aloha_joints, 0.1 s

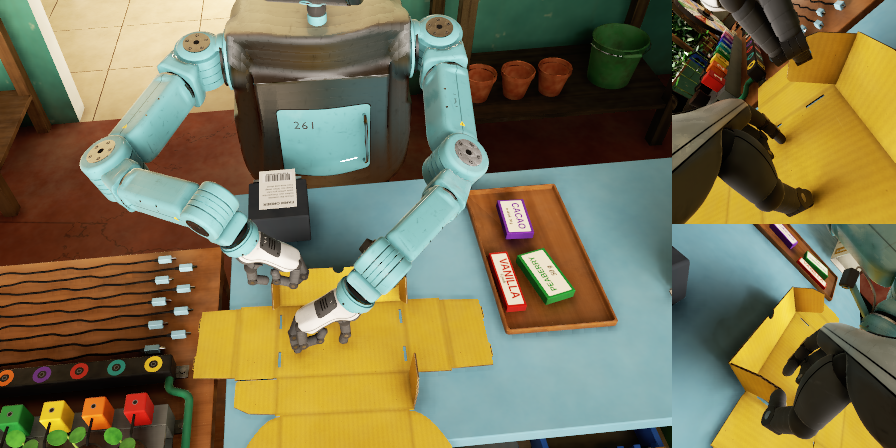R joints 90 33 -69 88 95 -80 -34, 535 -108 939, 0 -14 -99, 7 99 -14, 12, tips 17 27 106, 18 64 108, 6 45 70. L joints 86 2 -65 47 87 -68 -44, 617 -37 877, 0 -1 -100, -17 98 -1, 43, tips 13 -7 124, 15 -88 125, 6 -43 74. Torso joints 226. Base. Camera 1199 -13 1796, -68 2 -73, 7 100 -4
[1.498, 0.041, -1.135, 0.820, 1.519, -1.187, -0.769, 0.45, 0.013, -0.007, 0.124, 0.015, -0.088, 0.125, 0.006, -0.043, 0.074, 1.571, 0.570, -1.198, 1.529, 1.663, -1.400, -0.588, 0.13, 0.017, 0.027, 0.106, 0.018, 0.064, 0.108, 0.006, 0.045, 0.070, 0.226, 0.000, 0.000, 0.000]

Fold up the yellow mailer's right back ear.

[1.468, 0.038, -1.137, 0.787, 1.518, -1.167, -0.814, 0.23, 0.011, -0.023, 0.124, 0.016, -0.076, 0.126, 0.006, -0.043, 0.075, 1.603, 0.554, -1.182, 1.497, 1.683, -1.436, -0.590, 0.20, 0.017, 0.023, 0.107, 0.017, 0.070, 0.108, 0.006, 0.044, 0.072, 0.225, 0.000, 0.000, 0.000]
